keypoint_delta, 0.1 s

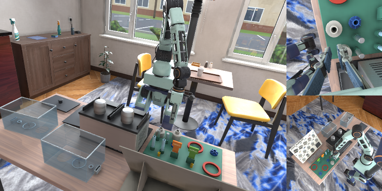R 234 571 904, 0 100 -1, -27 -1 -96, 18. Base. Camera 691, 5 44 90, 99 -11 0

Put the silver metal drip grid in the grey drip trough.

R502489458513500498491500497 B500500500
